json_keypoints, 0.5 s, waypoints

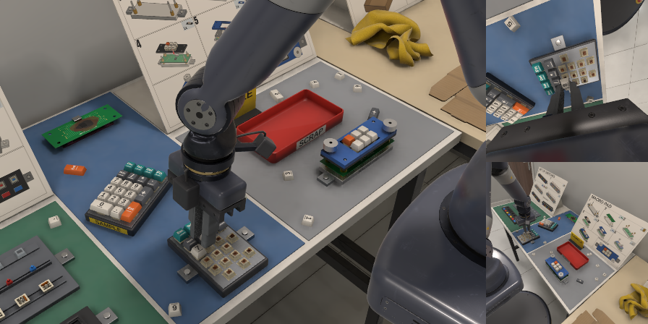R 391 229 860, 1 11 -99, -99 12 0, 15. Base. Camera -10 604 1477, 49 -57 -66, -76 -65 0
{"arm": {"points": [389.5, 215.1, 979.1, 408.5, 226.9, 859.9, 374.1, 230.9, 859.9]}, "base": [0.0, 0.0, 0.000]}

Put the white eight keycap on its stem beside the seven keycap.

{"arm": {"points": [389.2, 214.2, 974.0, 405.9, 226.0, 854.8, 376.2, 229.7, 854.8]}}
